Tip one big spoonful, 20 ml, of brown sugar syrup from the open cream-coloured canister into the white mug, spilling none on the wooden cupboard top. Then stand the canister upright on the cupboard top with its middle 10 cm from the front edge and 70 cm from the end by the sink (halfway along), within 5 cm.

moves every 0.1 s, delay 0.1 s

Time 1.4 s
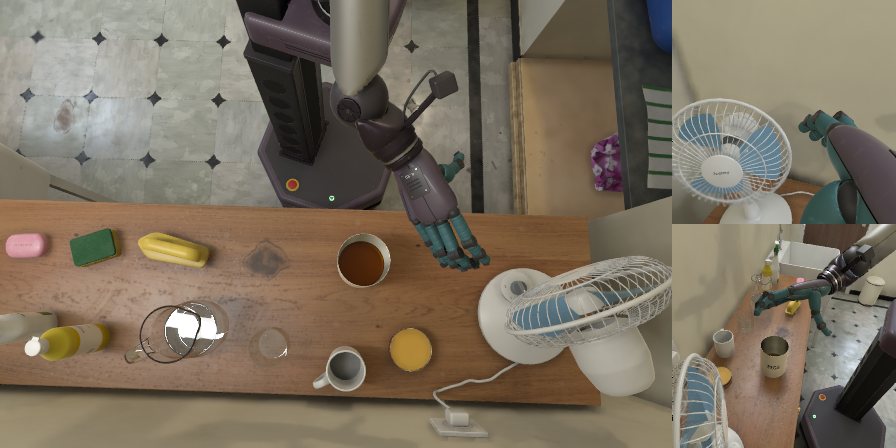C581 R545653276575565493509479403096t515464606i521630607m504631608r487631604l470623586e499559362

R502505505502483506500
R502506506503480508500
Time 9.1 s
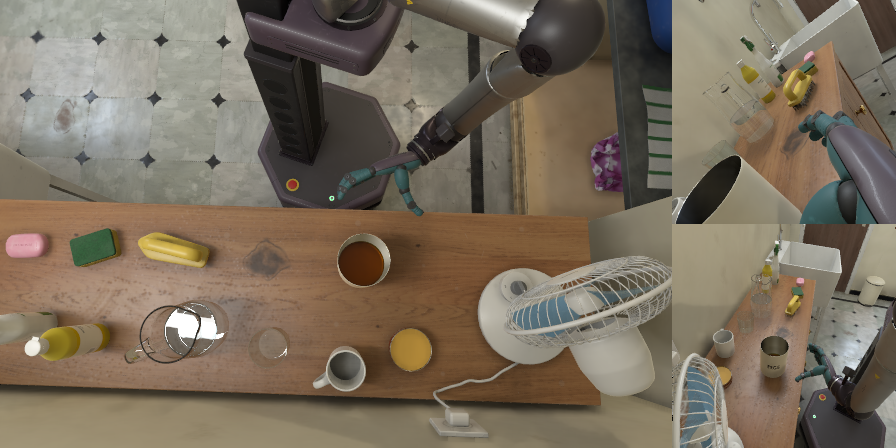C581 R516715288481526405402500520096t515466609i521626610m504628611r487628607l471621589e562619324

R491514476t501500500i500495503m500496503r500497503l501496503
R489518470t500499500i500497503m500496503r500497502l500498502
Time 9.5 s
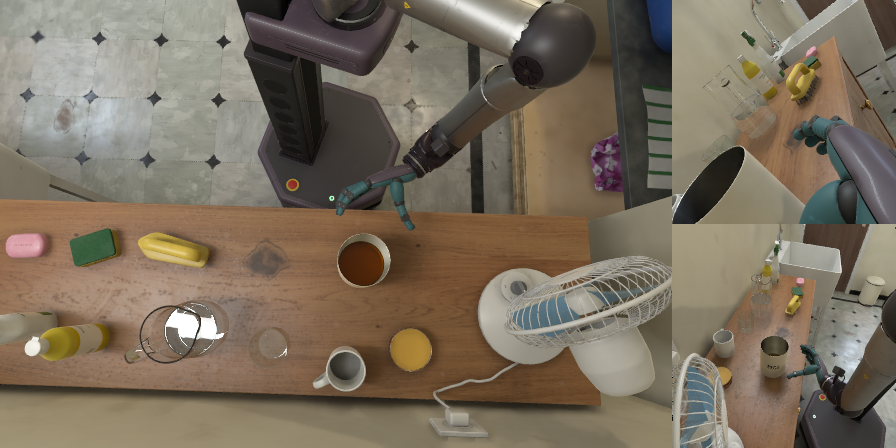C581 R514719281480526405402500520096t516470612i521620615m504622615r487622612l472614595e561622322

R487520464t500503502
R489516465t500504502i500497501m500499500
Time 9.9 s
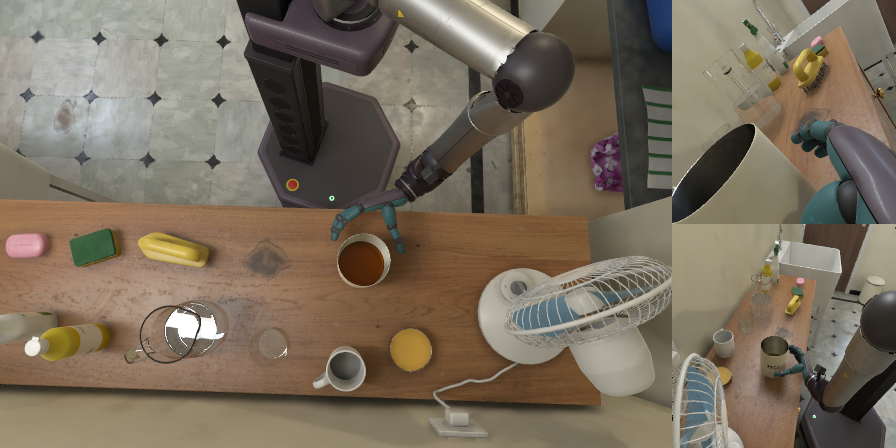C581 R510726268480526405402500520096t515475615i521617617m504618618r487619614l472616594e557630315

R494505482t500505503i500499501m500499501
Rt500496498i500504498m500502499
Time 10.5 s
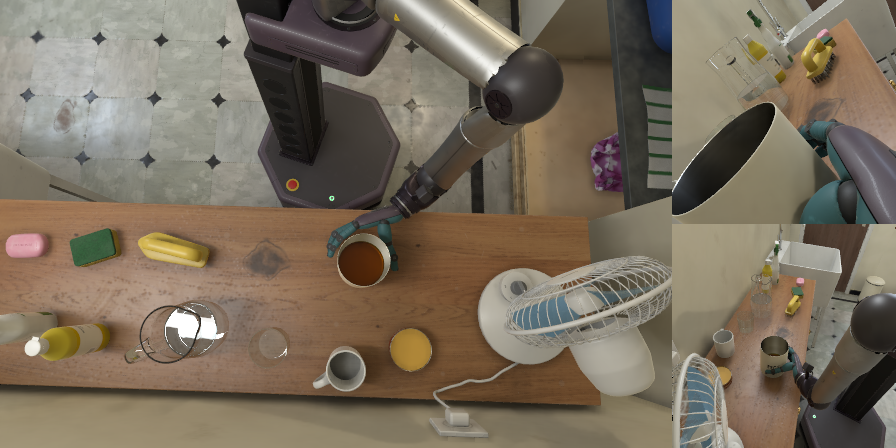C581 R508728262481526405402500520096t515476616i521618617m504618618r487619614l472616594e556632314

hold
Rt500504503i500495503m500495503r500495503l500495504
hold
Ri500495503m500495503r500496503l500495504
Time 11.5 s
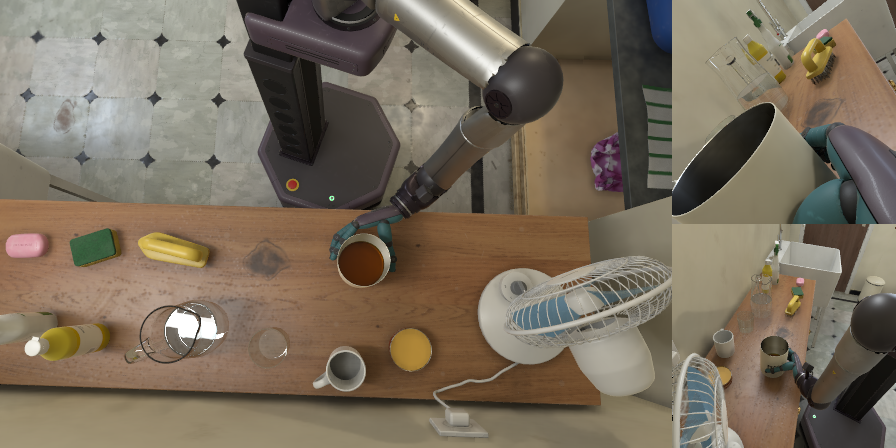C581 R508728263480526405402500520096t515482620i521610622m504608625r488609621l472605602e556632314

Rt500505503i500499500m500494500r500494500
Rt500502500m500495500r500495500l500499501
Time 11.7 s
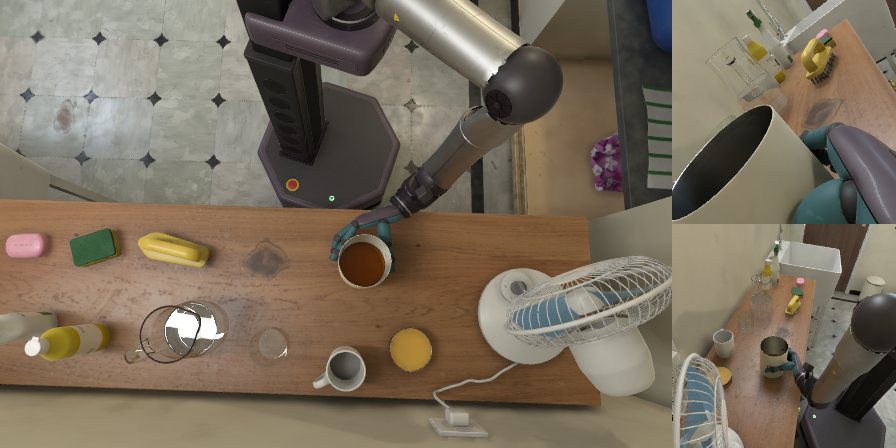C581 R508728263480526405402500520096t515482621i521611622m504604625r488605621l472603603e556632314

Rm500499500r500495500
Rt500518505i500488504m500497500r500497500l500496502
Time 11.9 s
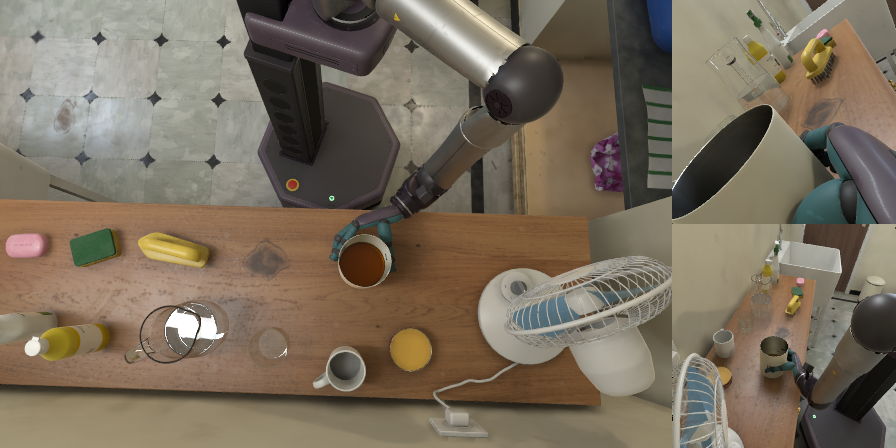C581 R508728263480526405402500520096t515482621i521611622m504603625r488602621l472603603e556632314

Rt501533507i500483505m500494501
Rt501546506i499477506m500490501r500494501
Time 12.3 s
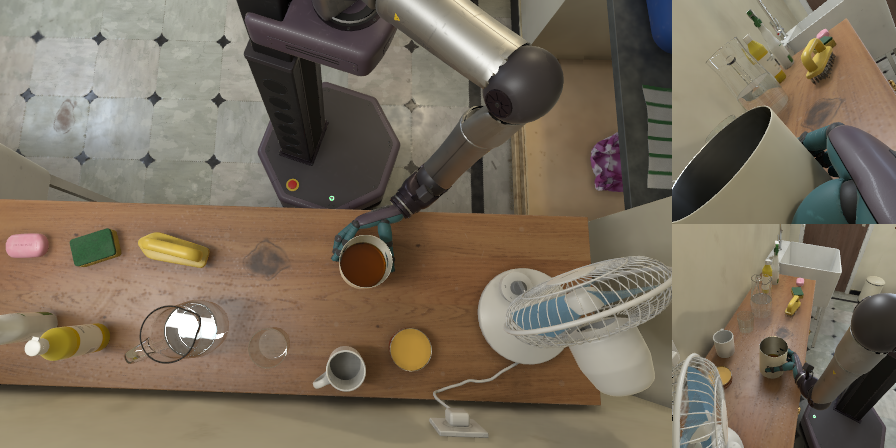C581 R508728263481526405402500520096t515484622i521608623m504601626r488600621l472599605e556632314

Rr500493501
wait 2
R498495499e497496498
R498491499e497490499
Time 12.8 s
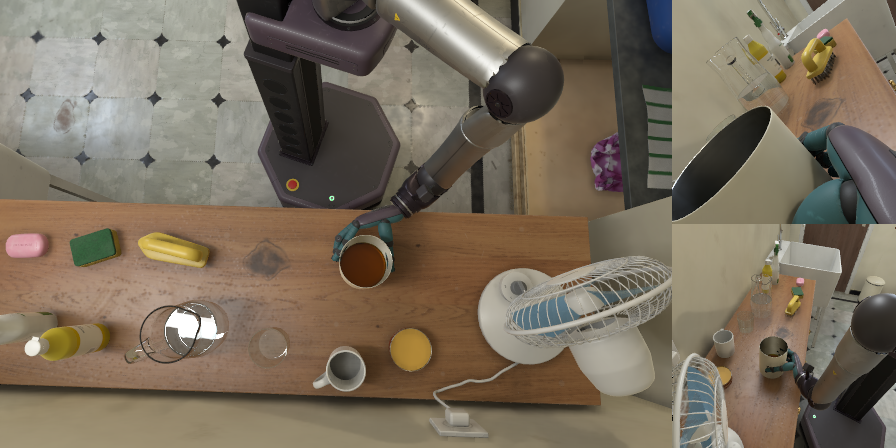C581 R508728263481526405402500520096t515485622i521608623m504601626r487600621l472599605e556631314

R498483498e497483501
R499477498499499500500e497478503
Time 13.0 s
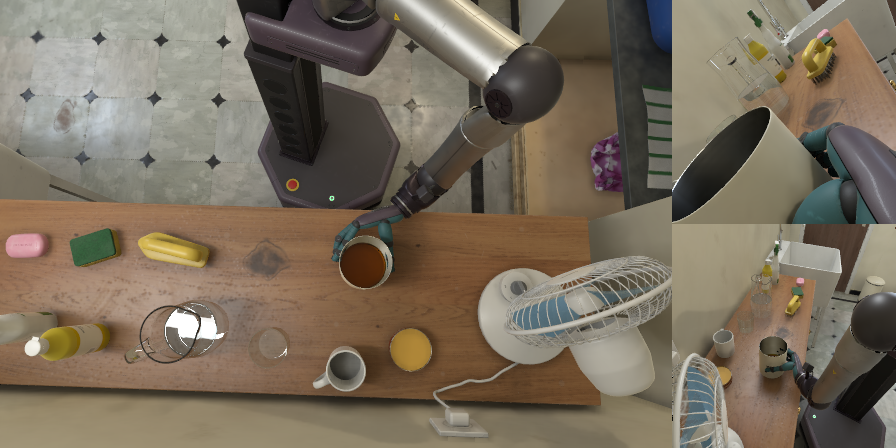C581 R508727262481526405402500520096t513485622i521608623m504601626r487600621l472599605e556631314

R501474494499497497500
R504474490498495494500
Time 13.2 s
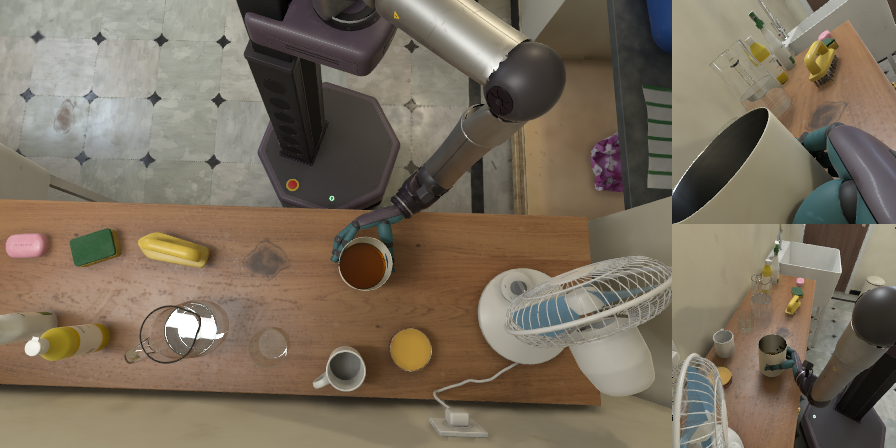C581 R508724262481526405402500520096t513485622i521608623m504601626r487600621l472599605e555628314

R505479487498495492500t504543505i500479505
R505485489498495492500
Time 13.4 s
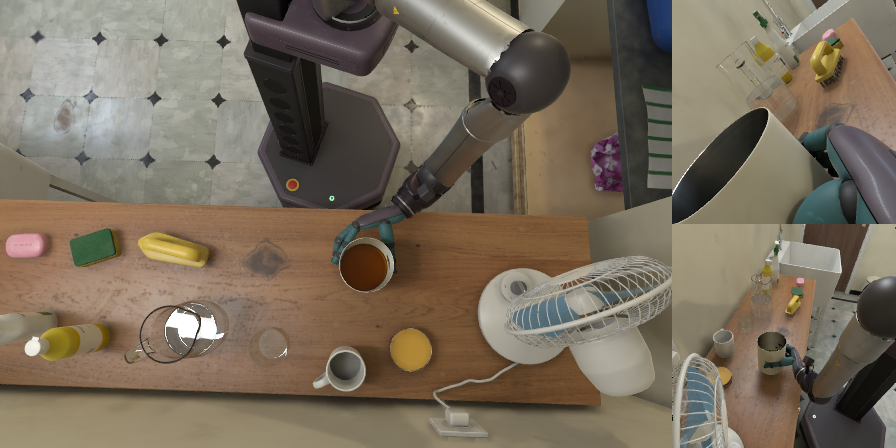C581 R509720260484526405402502518096t513485622i521608623m504601626r487600621l472599605e554623315

R503491493
hold
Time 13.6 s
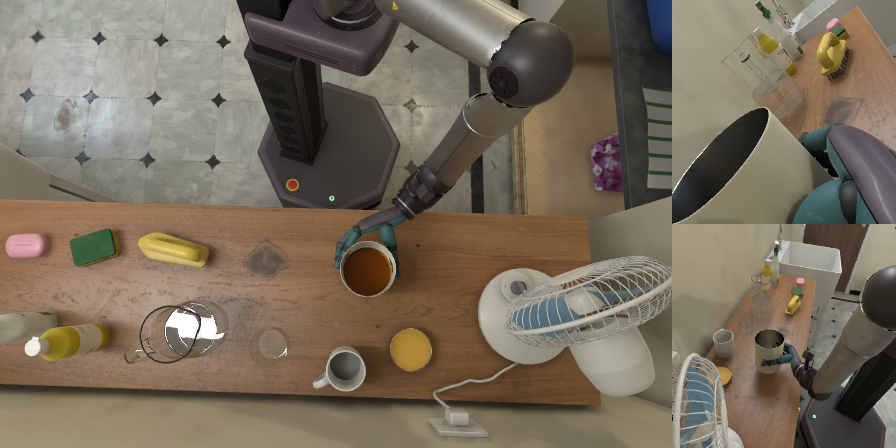C581 R510717258488525404401508514096t513485622i521608623m504601626r487600621l472599605e553619315

hold
hold
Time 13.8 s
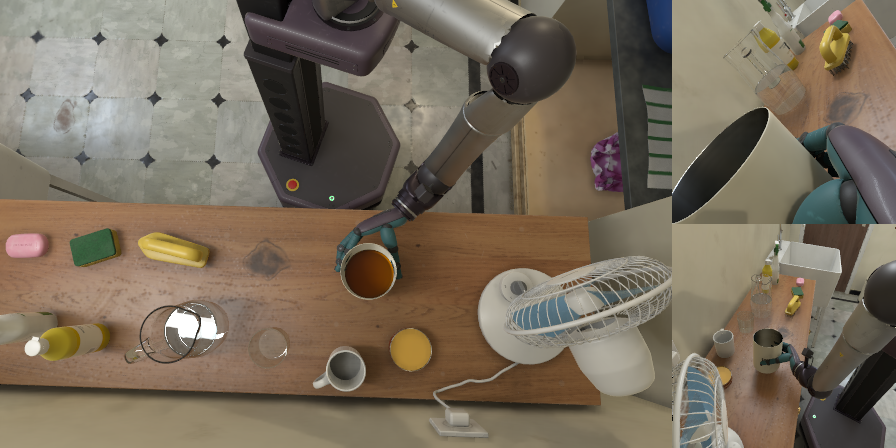C581 R510717257489525404401509513096t513485622i521608623m504601626r487600621l472599605e553618316

hold
R501496497499499497500
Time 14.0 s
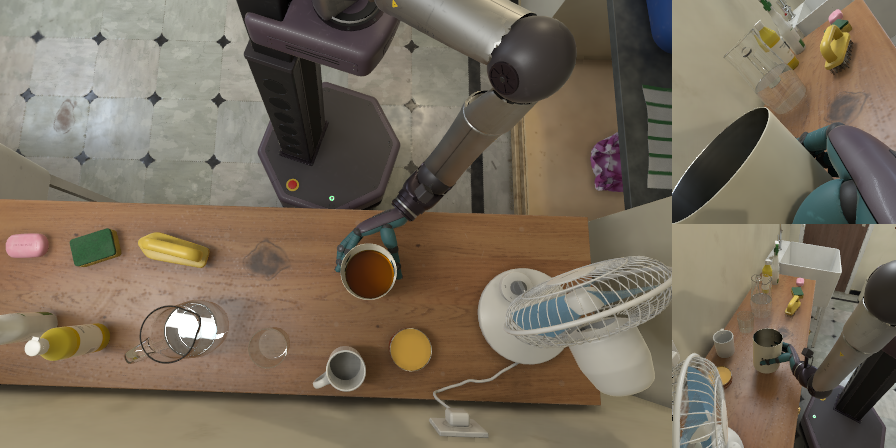C581 R510717257490525404401509513096t513485622i521608623m504601626r487600621l472599605e553618316

R503494493499498493500
R506491488498497489500
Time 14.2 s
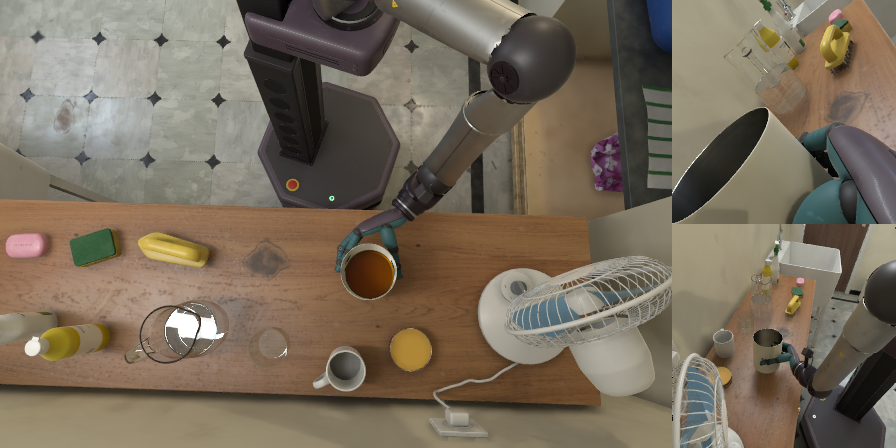C581 R511717257490525404401510513096t513485622i521608623m504601626r487600621l472599605e553618316

R507490484498496487500t505543505i499479505
R508489480498495484500e483478498
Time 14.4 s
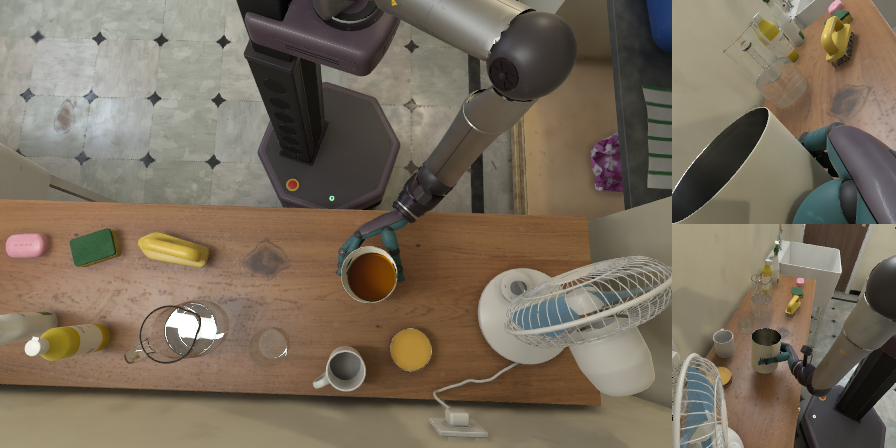C581 R512715254493525403402517511096t513485622i521608623m504601626r487600621l472599605e551614316

R509488477497494482500
R510487474497494480500
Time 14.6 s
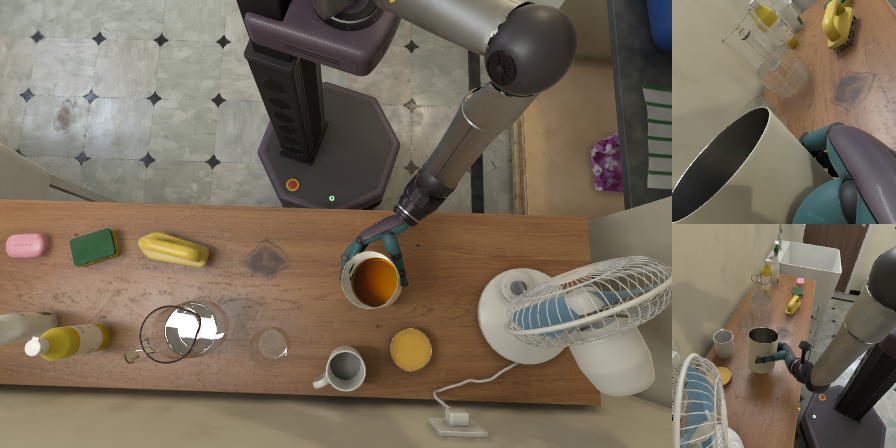C581 R513714252497524403403523509096t514485622i520608623m504601626r487600621l472599605e550613316

R510487473498494479500
R510487472498494479500
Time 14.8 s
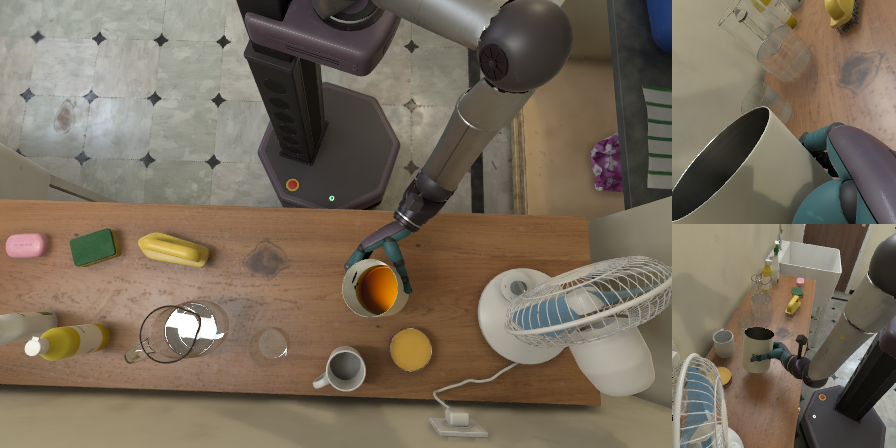C581 R515713248503523403406533505096t514485622i520608623m504601626r487600621l472599605e547609315

R509487471499494478500
R508488471499494478500
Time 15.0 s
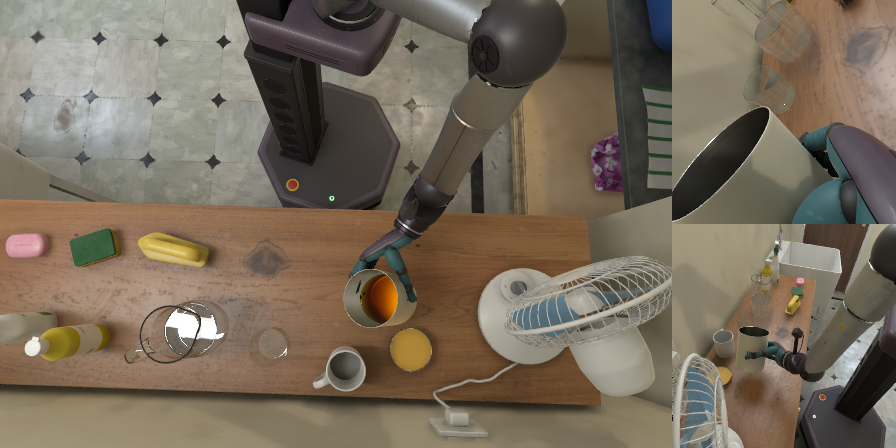C581 R517711243508521403410544502096t515485622i520608623m504601626r487600621l472599605e543606315

R507488470500494478500
R506488469501494479500e463484492
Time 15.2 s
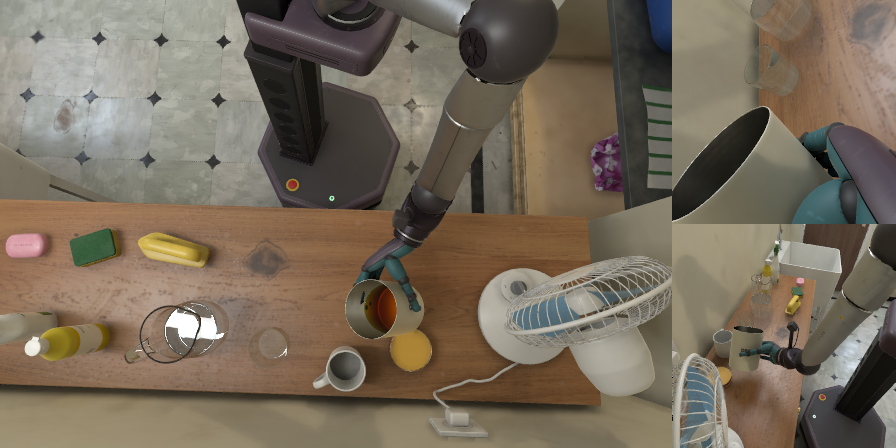C581 R519709238514519403416554499096t515485622i520608623m504601626r487600621l472599605e539603314

R506488468501494479500
R505488467501494479500
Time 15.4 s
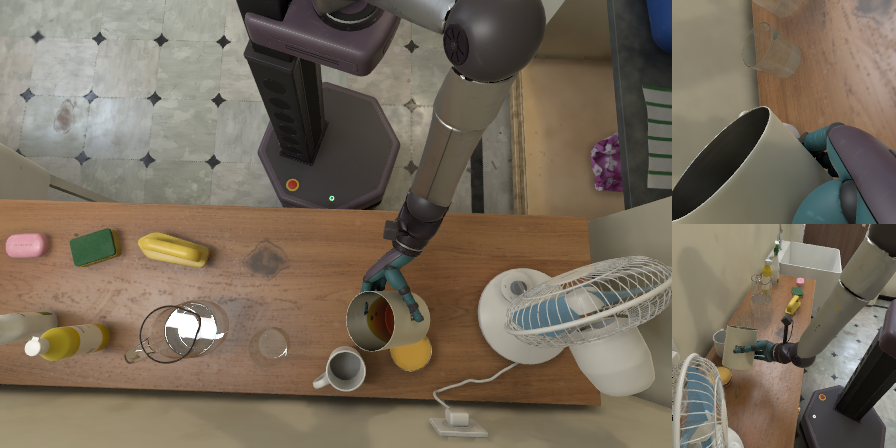C581 R520708233519518403423564497096t515485622i520608623m504601626r487600621l472599605e534600313

R504489466502494479500t502543504i500480505r501492501
R503491467502495479500
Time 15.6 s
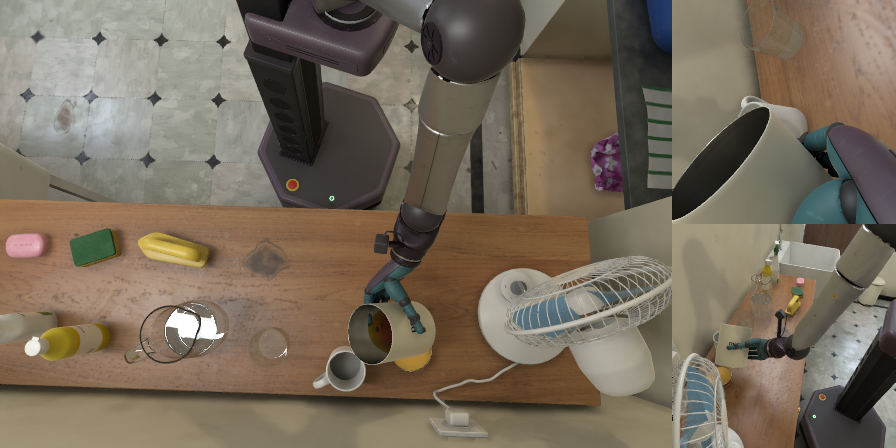C581 R522706227525515404433574494096t515485622i520608623m504601626r487600621l472599605e524597310

R501493468502495481500
R499495471502496483500
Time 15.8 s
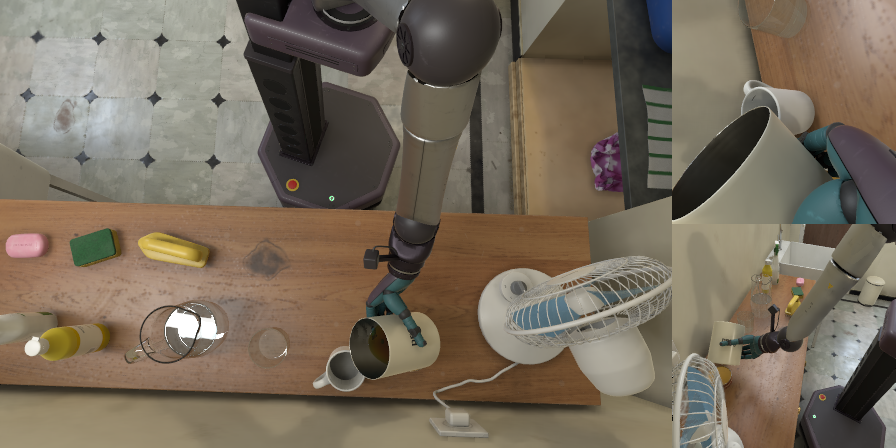C581 R522705222528514405440580494096t515485622i520608623m504601626r487600621l472599605e521597309

R498498475501497486500
R498502482501498489500
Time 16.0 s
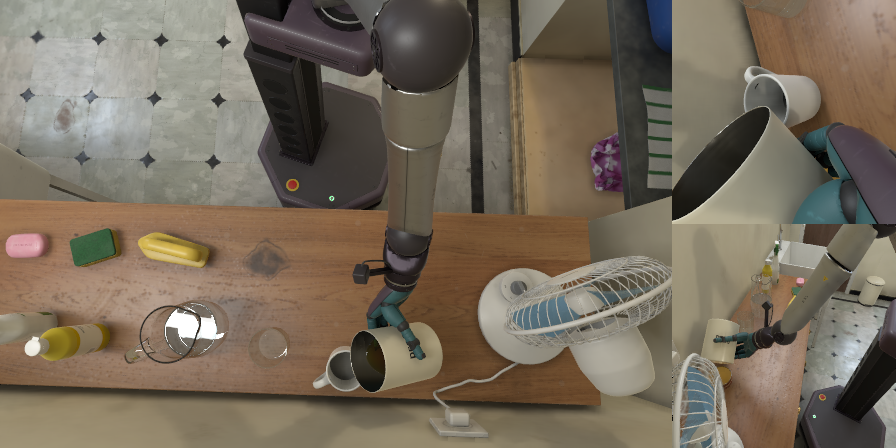C581 R523704217532512406448585494096t515485622i521608623m504601626r487600621l472599605e514597308

R497505488501499493500
R498504493
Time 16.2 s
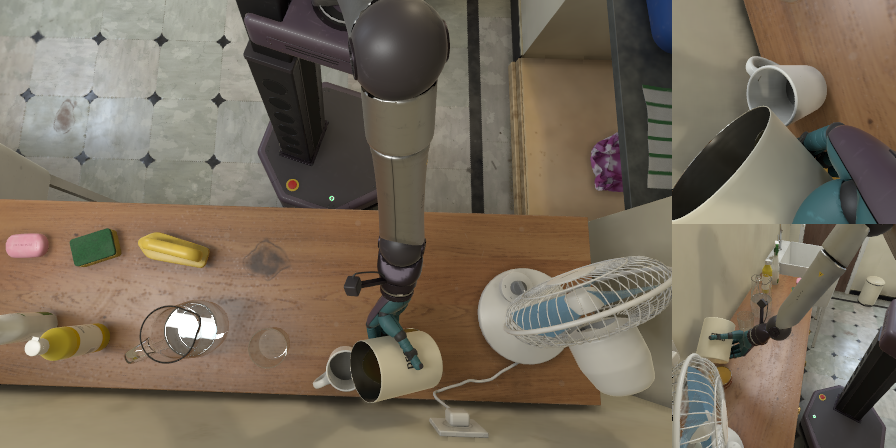C581 R522705213534510406455589494096t515485622i521608623m504601626r487600621l472599605e507599305

R498502497500500498500
Rm500490500
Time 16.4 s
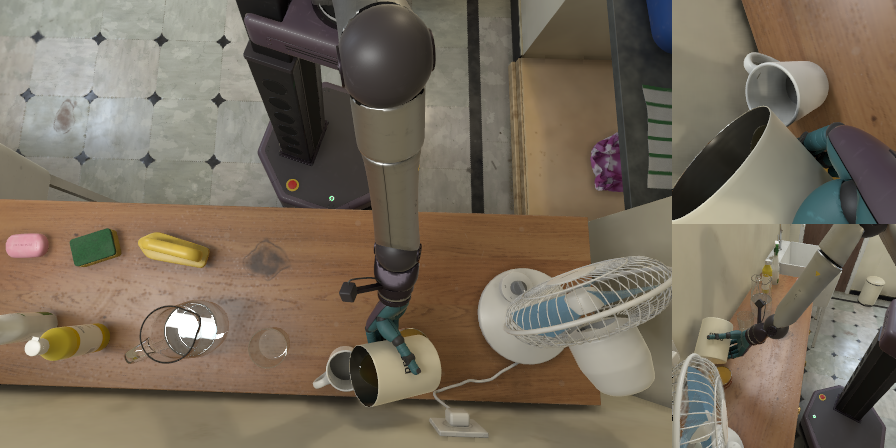C581 R522706212534510407457590494096t515485622i521608623m504601626r487600621l472599605e506600304

hold
Rt501542504
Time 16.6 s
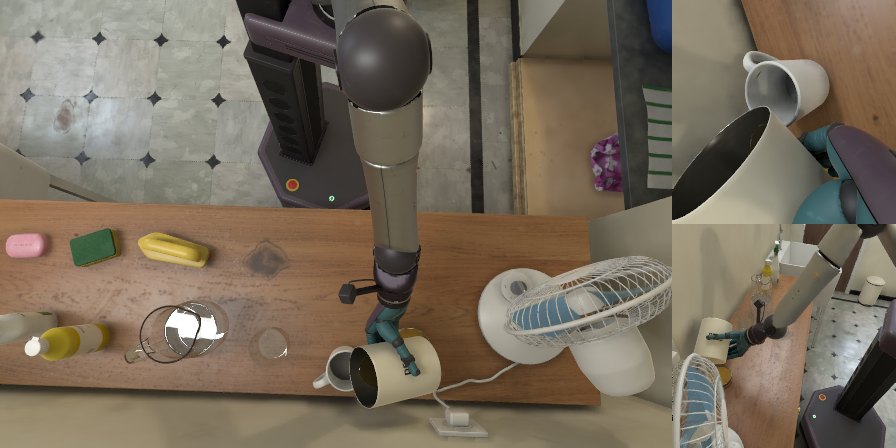C581 R522706212534510406457590494096t515485622i521608623m504601626r487600621l472599605e506600304

hold
hold
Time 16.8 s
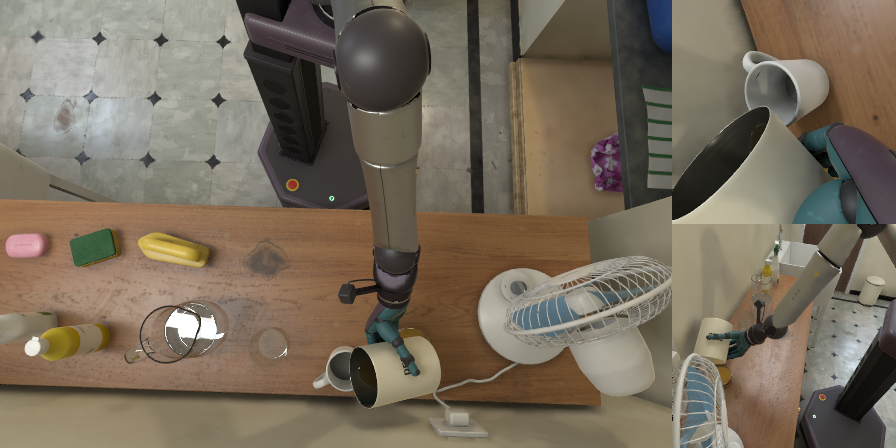C581 R522706212534510406457590494096t515485622i521608623m504601626r487600621l472599605e506600304

hold
R500497502
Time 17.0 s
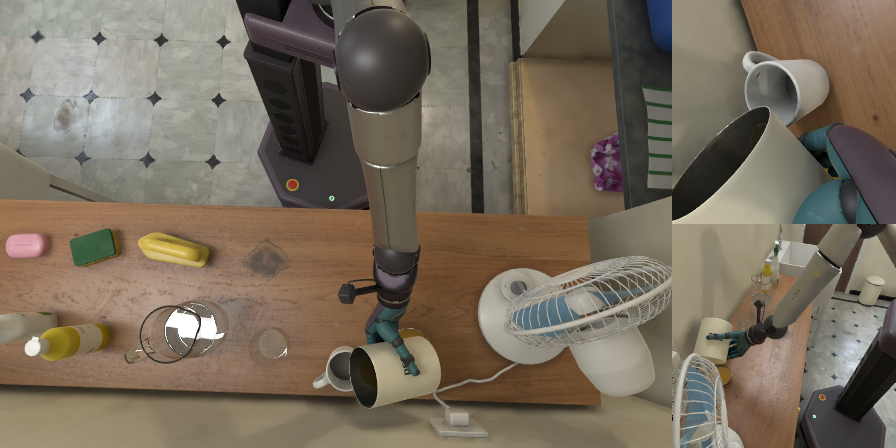C581 R522706212534510406457590494096t515485622i521608623m504601626r487600621l472599605e506600304

hold
hold
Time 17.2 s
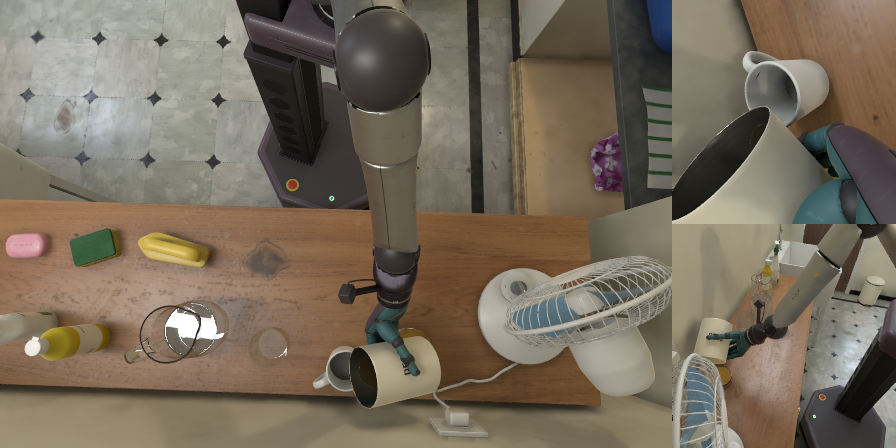C581 R522706212534510406457590494096t515485622i521608623m504601626r487600621l472599605e506600304

hold
hold
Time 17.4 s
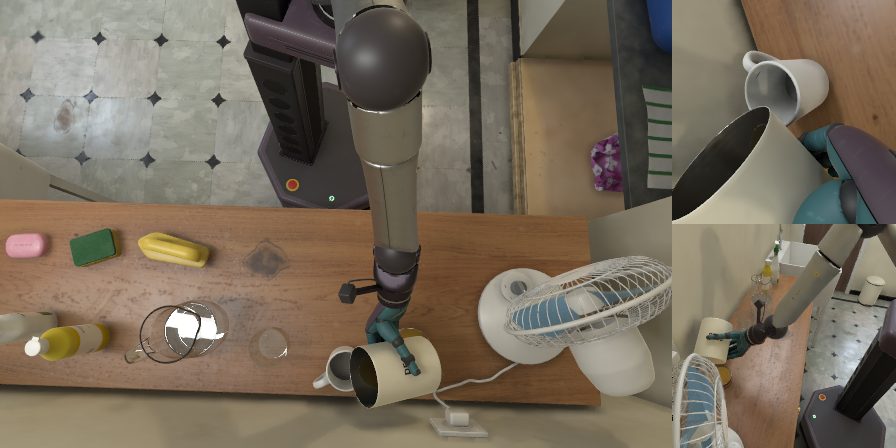C581 R522706212534510406457590494096t515485622i521608623m504601626r487600621l472599605e506600304

R498499502500499498500
R498500502501499496500t500541505m501490501e480502497
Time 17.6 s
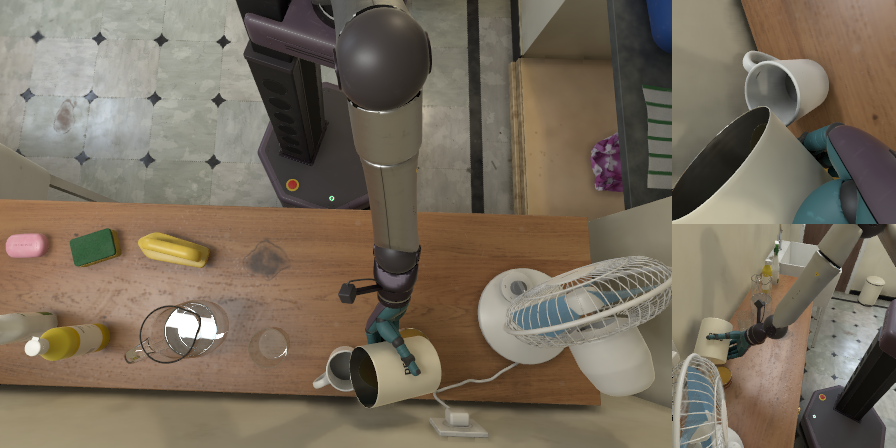C581 R522706212534510406457590494096t515485622i521608623m504601626r487600621l472599605e506600304

R497499502501499495500t502547505i500473506m501487500r500494501l500498501
R497498501501499494500e472503498
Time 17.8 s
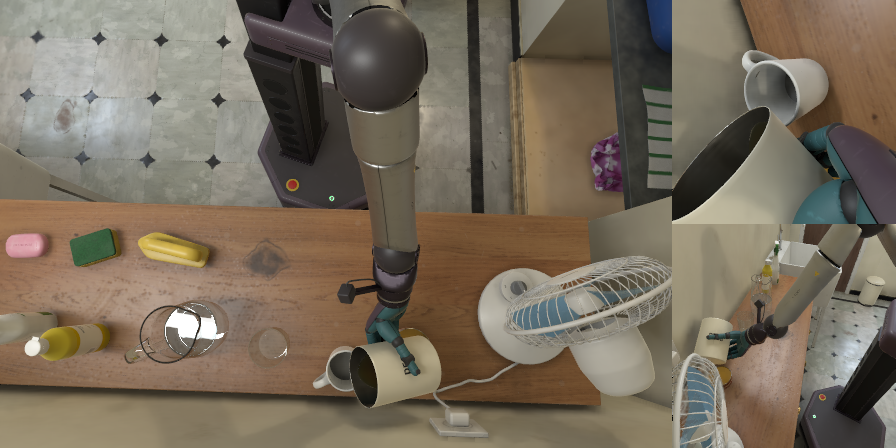C581 R522706212535510407459591494096t514485622i521608623m504601626r487600621l472599605e504600304

R498497501
hold
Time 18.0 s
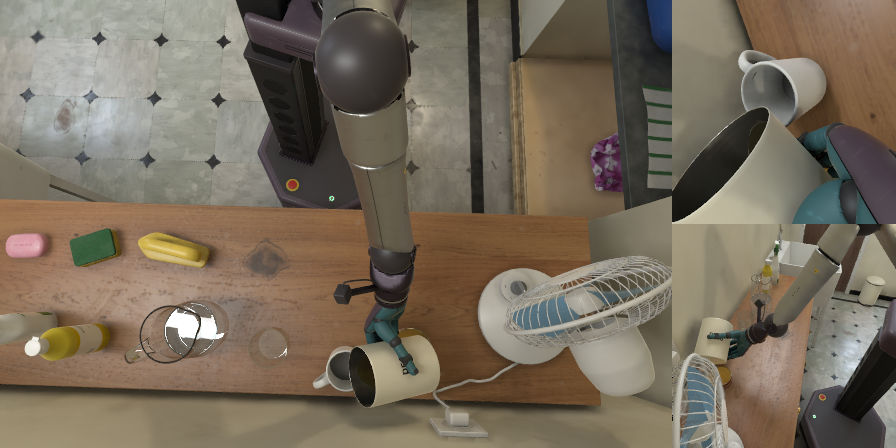C581 R522706212535509407461592495096t514485622i521608623m504601626r487601621l472598605e500601304

hold
hold
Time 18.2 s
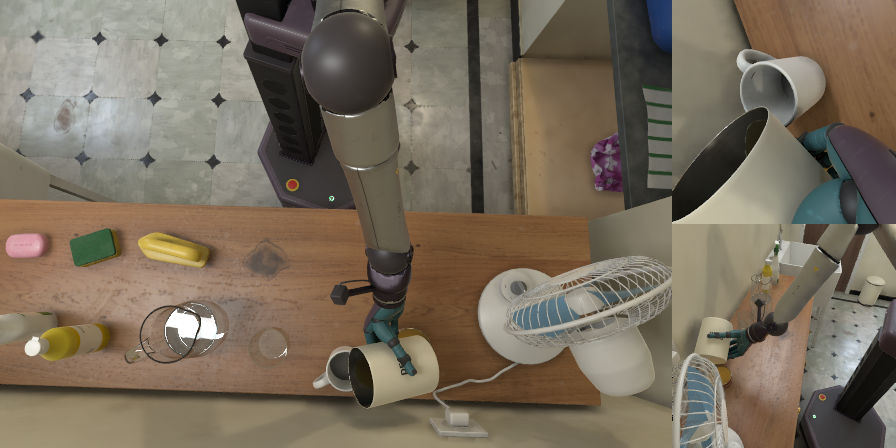C581 R521706212536509407463593495096t514485622i521608623m504601626r487601621l472597606e497601304

hold
hold
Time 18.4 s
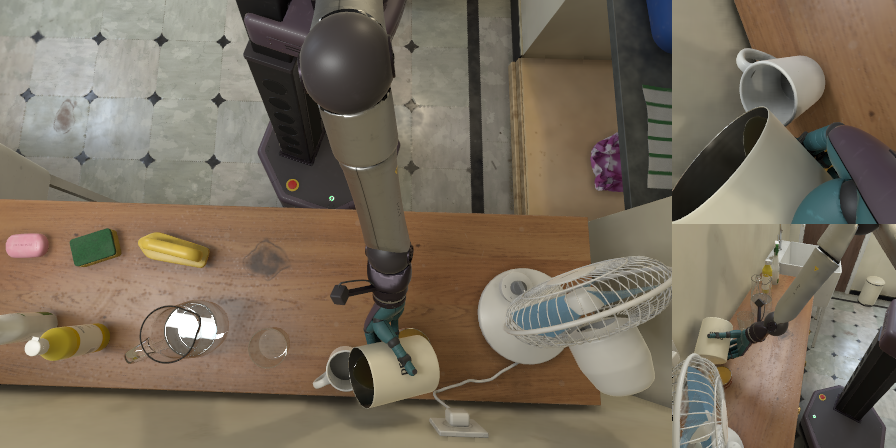C581 R521706212536509407463593495096t514485622i521608623m504601626r487601621l472597606e497601304

hold
hold
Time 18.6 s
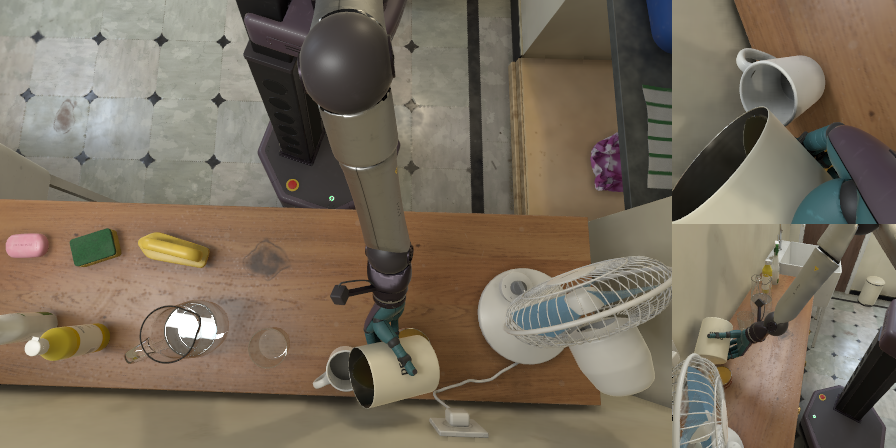C581 R521706212536509407463593495096t514485622i521608623m504601626r487601621l472597606e497601304

hold
R499497501500500498500e492501500
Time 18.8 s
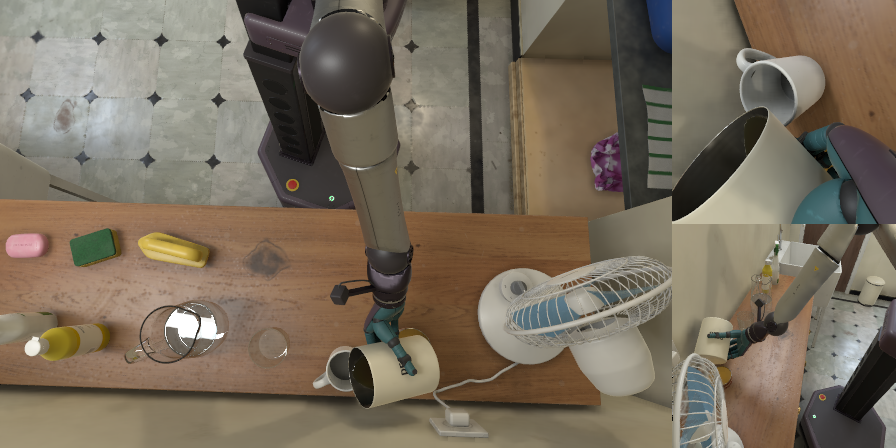C581 R521706212536509407463593495096t514485622i521608623m504601626r487601621l472597606e497601304

R499496502500500496500e485501500
R498495502500501495500e480502500
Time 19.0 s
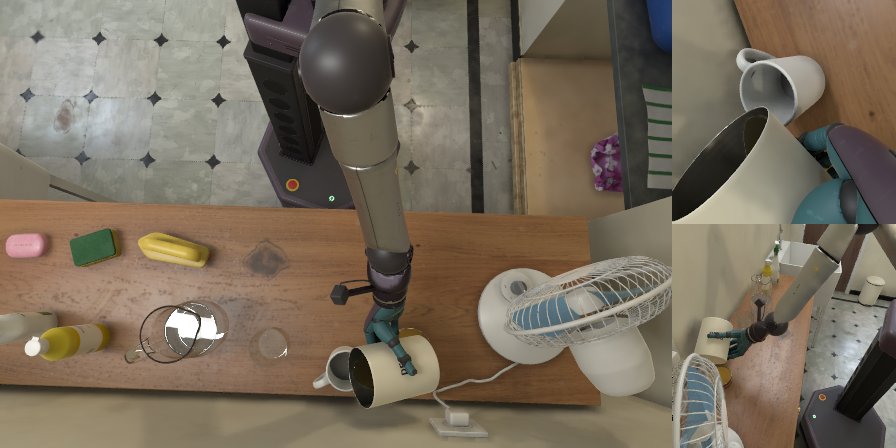C581 R522706212536509407464593495096t514485622i521608623m504601626r487601621l472597606e497601304

R498495502500501495500e479502500
R498495501500501495500e479503501
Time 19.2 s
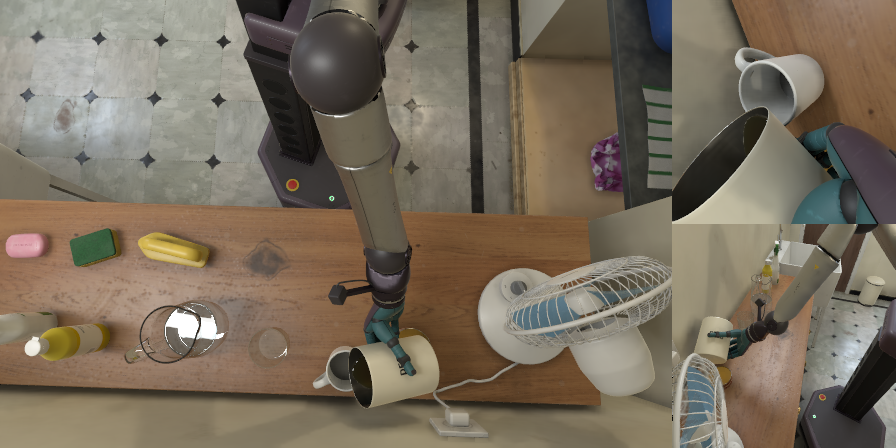C581 R521705212536508407467594495096t514485622i521608623m504601626r487601621l472597606e492601304

R499495501500500495500e480503501
R499495501e485502501
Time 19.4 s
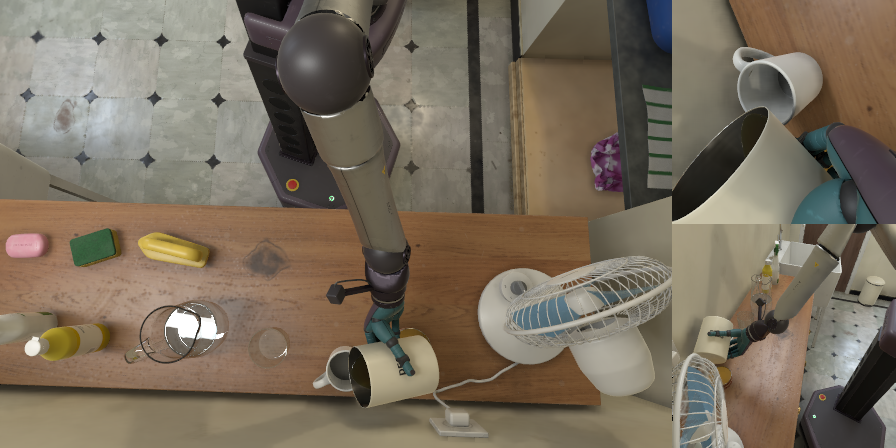C581 R521705212535507407469595496096t514485622i521608623m504601626r487601621l472597606e489602304

Re491501501
hold
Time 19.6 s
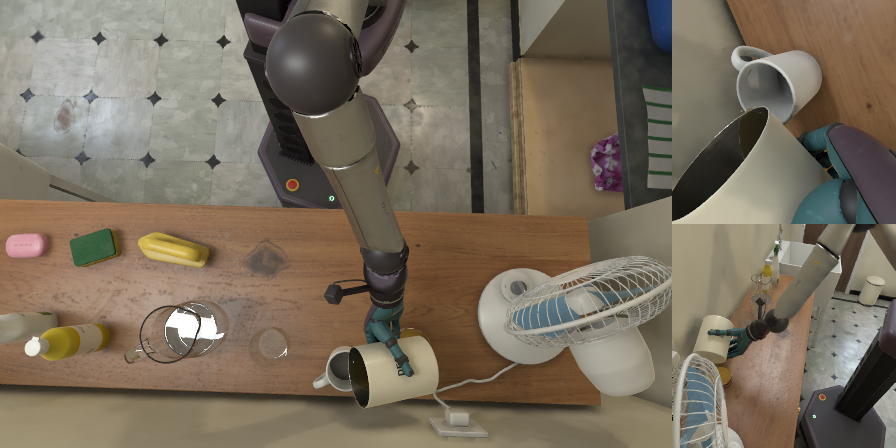C581 R521704212536507407471596496096t514485622i521608623m504601626r487601621l472597606e488602304

hold
hold
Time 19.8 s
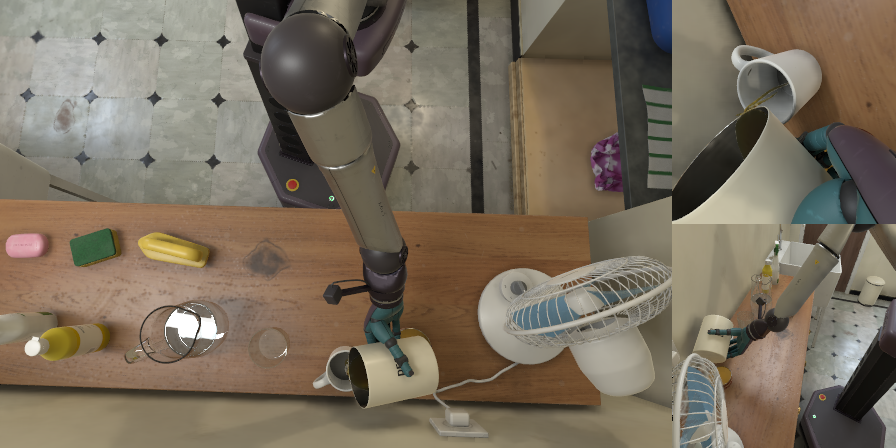C581 R521704212536506407471596496096t514485622i521608623m504601626r487601621l472597606e487602304

hold
hold
